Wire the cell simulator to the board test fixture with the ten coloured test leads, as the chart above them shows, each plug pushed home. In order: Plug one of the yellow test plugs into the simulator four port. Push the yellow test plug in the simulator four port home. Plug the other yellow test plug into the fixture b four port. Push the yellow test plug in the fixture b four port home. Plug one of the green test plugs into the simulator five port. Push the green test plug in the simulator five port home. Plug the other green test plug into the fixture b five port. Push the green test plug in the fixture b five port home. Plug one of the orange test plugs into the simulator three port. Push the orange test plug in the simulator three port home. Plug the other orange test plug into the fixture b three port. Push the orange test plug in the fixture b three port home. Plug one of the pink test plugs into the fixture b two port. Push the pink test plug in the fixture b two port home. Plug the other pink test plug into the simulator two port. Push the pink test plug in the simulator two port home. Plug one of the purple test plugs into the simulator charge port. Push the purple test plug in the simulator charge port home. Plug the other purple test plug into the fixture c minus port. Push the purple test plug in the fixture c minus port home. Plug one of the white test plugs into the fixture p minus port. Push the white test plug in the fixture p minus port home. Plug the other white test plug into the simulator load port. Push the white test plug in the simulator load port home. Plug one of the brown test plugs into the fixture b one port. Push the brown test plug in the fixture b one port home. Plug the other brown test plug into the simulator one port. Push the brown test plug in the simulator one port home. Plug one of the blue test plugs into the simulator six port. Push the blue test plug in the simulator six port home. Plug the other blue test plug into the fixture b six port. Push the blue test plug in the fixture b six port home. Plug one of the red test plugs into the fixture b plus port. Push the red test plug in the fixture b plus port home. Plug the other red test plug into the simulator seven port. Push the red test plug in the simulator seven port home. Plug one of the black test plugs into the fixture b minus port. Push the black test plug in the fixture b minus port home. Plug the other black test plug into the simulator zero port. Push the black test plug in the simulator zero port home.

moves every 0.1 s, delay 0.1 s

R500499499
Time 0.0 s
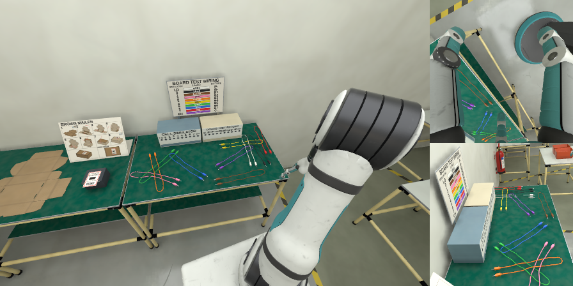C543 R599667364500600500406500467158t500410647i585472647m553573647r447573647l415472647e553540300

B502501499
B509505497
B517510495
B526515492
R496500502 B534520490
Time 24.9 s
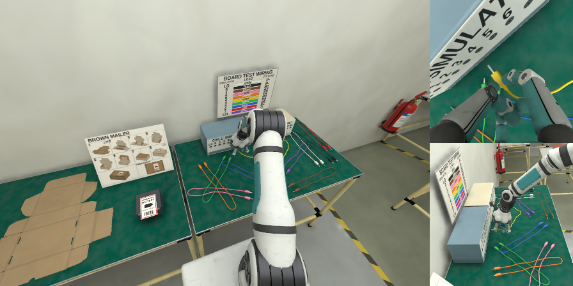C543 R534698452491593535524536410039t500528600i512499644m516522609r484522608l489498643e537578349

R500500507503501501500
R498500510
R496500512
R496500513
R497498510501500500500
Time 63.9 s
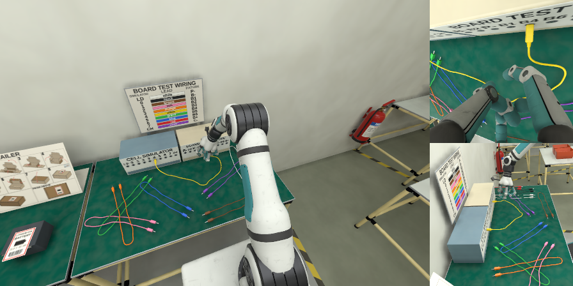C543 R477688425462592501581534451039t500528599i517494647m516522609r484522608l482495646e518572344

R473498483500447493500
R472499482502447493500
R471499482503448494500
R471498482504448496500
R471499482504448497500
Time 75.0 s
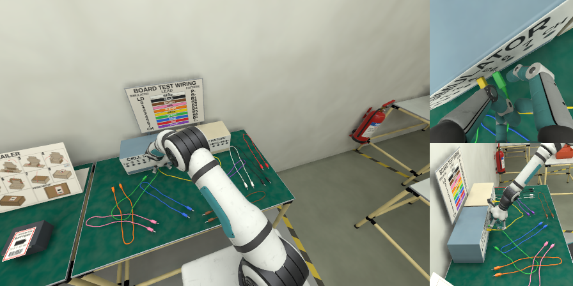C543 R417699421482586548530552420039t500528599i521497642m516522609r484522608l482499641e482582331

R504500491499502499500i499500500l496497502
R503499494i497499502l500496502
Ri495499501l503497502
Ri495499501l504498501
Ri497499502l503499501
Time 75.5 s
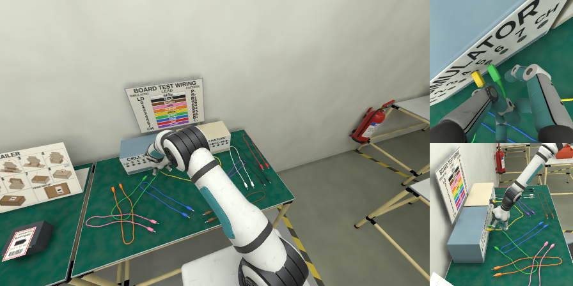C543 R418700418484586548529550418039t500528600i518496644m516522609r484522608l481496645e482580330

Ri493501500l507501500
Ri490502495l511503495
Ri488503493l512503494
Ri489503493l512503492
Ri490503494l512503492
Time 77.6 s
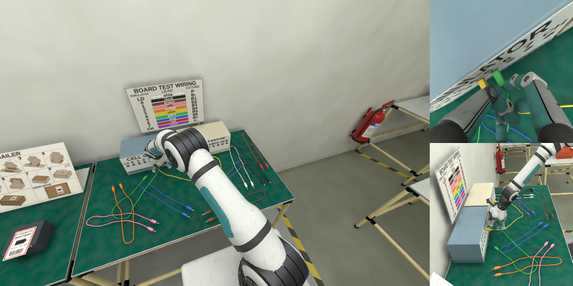C543 R416699422484587547529550418039t500528599i510507640m516522609r484522608l490504641e481583332

R499498506
R499500506
R500501505
R501501502
R503500497
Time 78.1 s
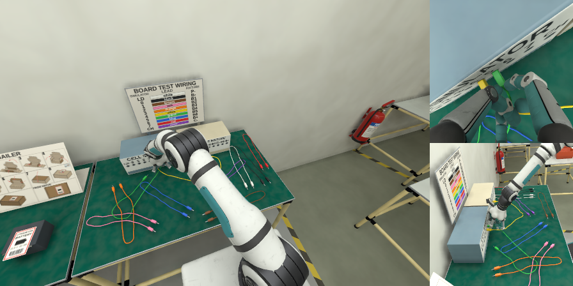C543 R416699423484587547529550418039t500528600i510507640m516522609r484522608l490504641e481584333

R504500495
R504499494
hold
hold
R502498499l511501493
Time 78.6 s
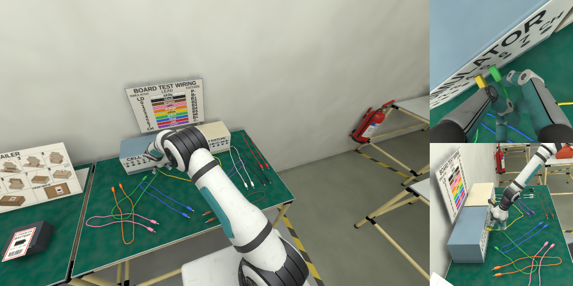C543 R417699420484586548529550418039t500528599i510499643m516522609r484522608l490497643e482581331

Ri490499494
Ri506498500l494498500
hold
Rl494498500
Ri506498500l494498500
Ri505498502l495498502
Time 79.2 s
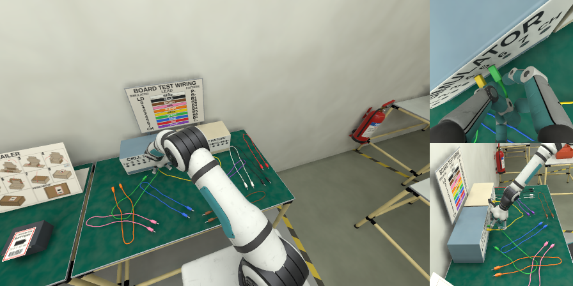C543 R417699420484586548529550418039t500528599i514497642m516522609r484522608l485496643e482581331

Ri503498503l498499503
Ri499499502l502500502
Ri499499502l505501501
Rl505502500
Rl500500501
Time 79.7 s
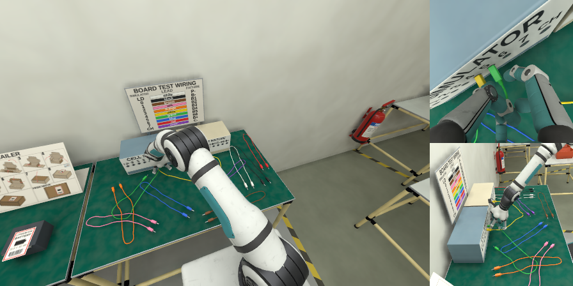C543 R417699420484586548529550418039t500528600i518495645m516522609r484522608l484495645e482581331

Ri500500501l498499501
Rl497499501
hold
Rl498500501
R502497497l497500501
R503494495l496499502
R504489490l498500501
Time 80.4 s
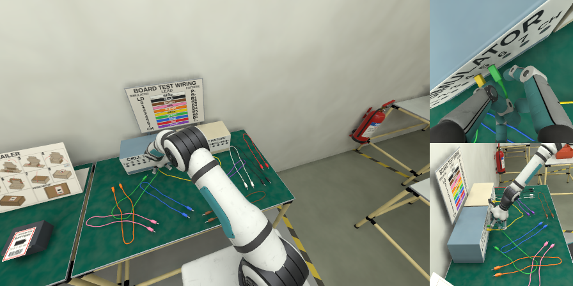C543 R418699419484586548529550418039t500528599i518495647m516522609r484522608l482495647e482580330

R503484485500501500500l501500500
R496485484499505500500
R486489485498510500500
R469499486498518499500
R456508486498524499500
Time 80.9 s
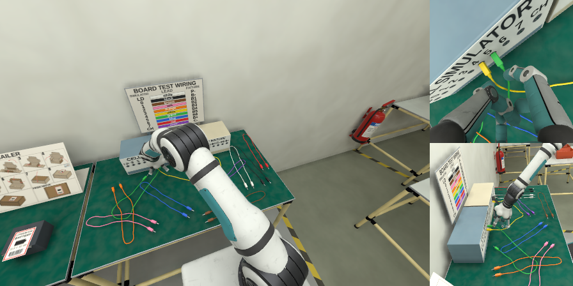C543 R413693412489587548519549415039t500528599i518495647m516522609r484522608l482494647e477579325

R454512480500526499500
R459510475501526500500
R465510473502524500500
R474514474502520500500
R484518479502515500500
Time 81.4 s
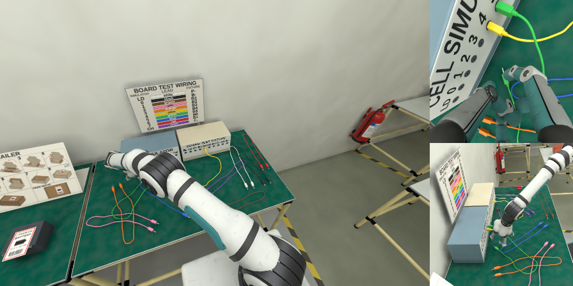C543 R392699400513587547479549415039t500528599i518495647m516522609r484522608l482494647e462605319

R494519491501508501500
R500518500
R503511503
R502505501
R501501500501500500500
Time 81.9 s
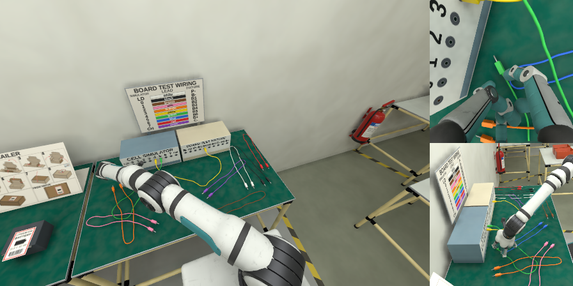C543 R389708397517587547470550418039t500528599i518495647m516522609r484522608l482494647e460615318

hold
hold
R502498499
hold
R503500501
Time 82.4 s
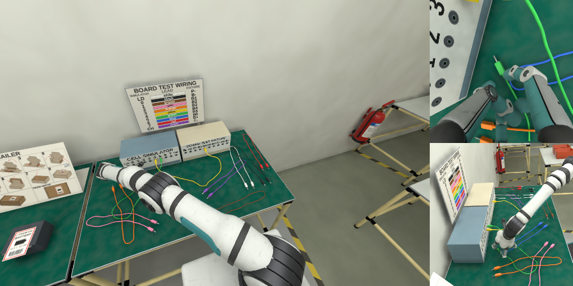C543 R389709397517586547470550419039t500528600i518495647m516522609r484522608l482494647e459616318

R504503503
R505509507500499500500
R505513508
R505515505
R504513502
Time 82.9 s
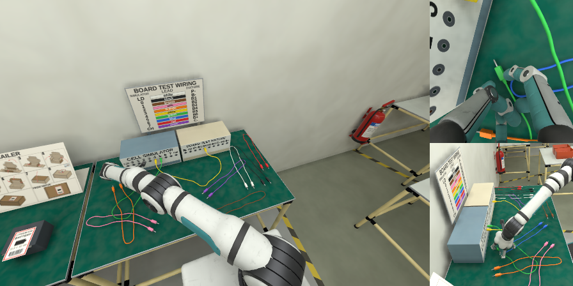C543 R390714400517586547471550419039t500528599i518495647m516522609r484522608l482494647e460622320

R502508500
R501503500
hold
hold
hold
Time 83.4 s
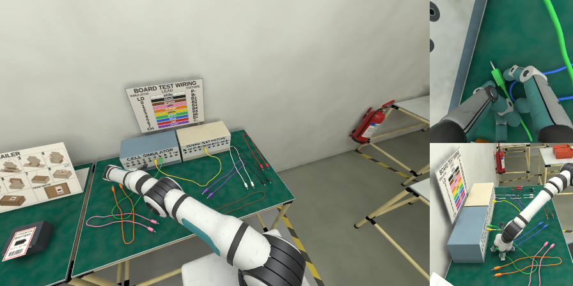C543 R391717401517586547471550419039t500528600i518495647m516522609r484522608l482494647e460625320

Ri494502500l506502500
Ri487504493l513504493
Ri487504493l513504493
Ri487504492l513504492
Ri487502492l513502492
Ri487501492
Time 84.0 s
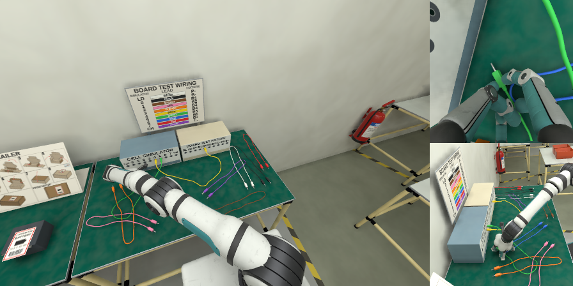C543 R391717401517586547471550419039t500528599i512498644m516522609r484522608l488498645e460625320

Ri487500492
hold
hold
R502496499
R502492499
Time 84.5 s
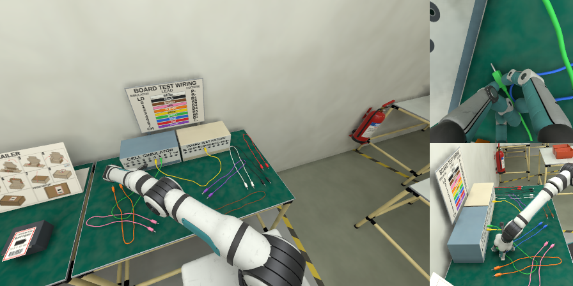C543 R391717401517586547471550419039t500528600i511498644m516522609r484522608l488498644e460625320

R502484499
R502477498
R502470499
R502465499
R502462499
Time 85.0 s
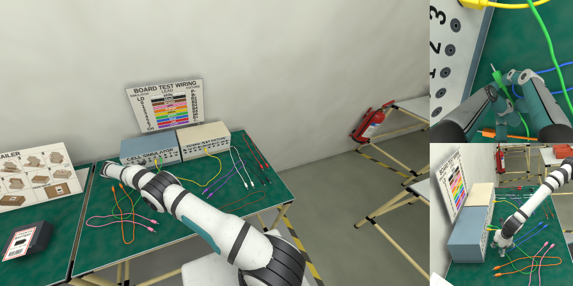C543 R391708401517586547471550419039t500528599i511498644m516522609r484522608l488498644e460616320

R502463499
R502467499
R502473499
R501482499
R501490499
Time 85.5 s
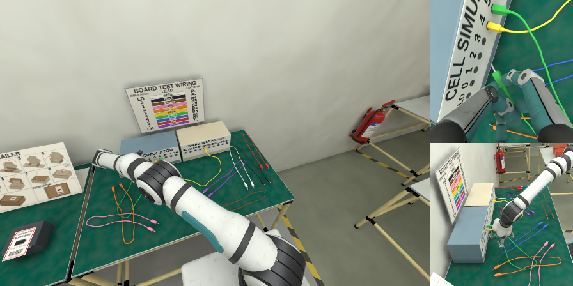C543 R391690401517586547471550419039t500528599i511498644m516522609r484522608l488498644e462602319

hold
hold
hold
B500496500
B500485500
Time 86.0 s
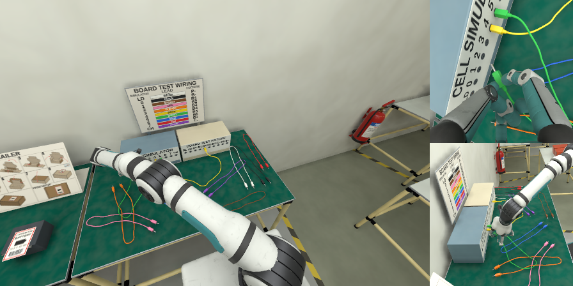C543 R391688400517586547471550419039t500528600i511498644m516522609r484522608l488498644e462602319

B499470499
B499460499
B499459499
B500469500
R498501497500499500500 B500485500
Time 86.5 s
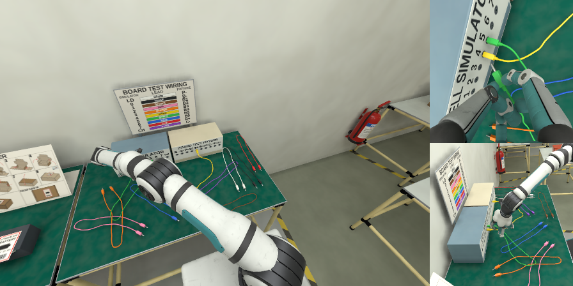C543 R390688401517587547471550419039t500528599i511498644m516522609r484522608l488498644e462602319

R496501497
hold
hold
hold
hold
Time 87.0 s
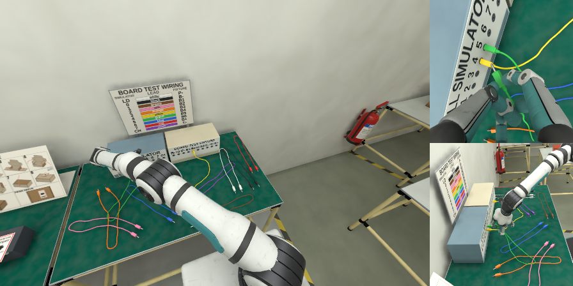C543 R391689400517586547472550418039t500528600i511498644m516522609r484522608l488498644e463601319

hold
hold
hold
R502496499
R502492499
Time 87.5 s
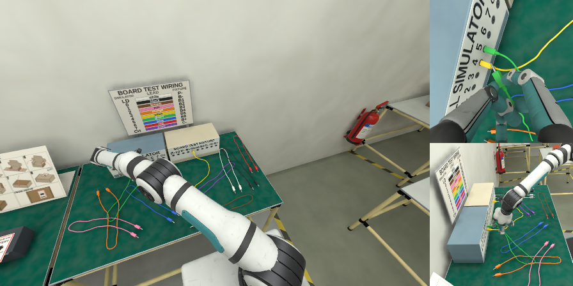C543 R391688400517587547471550418039t500528599i511498644m516522609r484522608l488498644e462601319

R502484500
R502478500
R504478500500503502500
R506482502500506504500
R510490505499512507500
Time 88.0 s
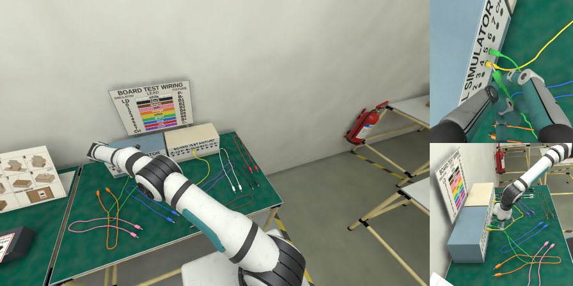C543 R391680401516587547468550419039t500528600i511498644m516522609r484522608l488498644e464595319

R514498508499519512500
R520503511499527516500
R525504513498533519500
R528504514498538521500
R530505514498542522500
